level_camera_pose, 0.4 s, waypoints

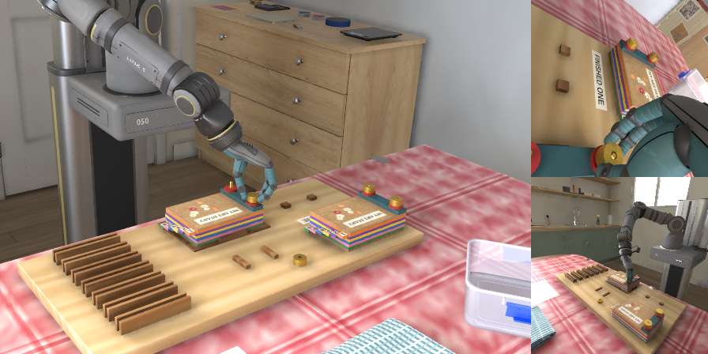R -1 515 1120, -2 100 -1, 100 2 -2, 15, tips 13 26 104, 21 54 105, 6 54 105. Base. Camera 600, 2 39 92, 100 -4 0
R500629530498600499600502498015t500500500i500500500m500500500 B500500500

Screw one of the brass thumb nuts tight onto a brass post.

R500629531500600501576500435001t503512497i499494498m500496499
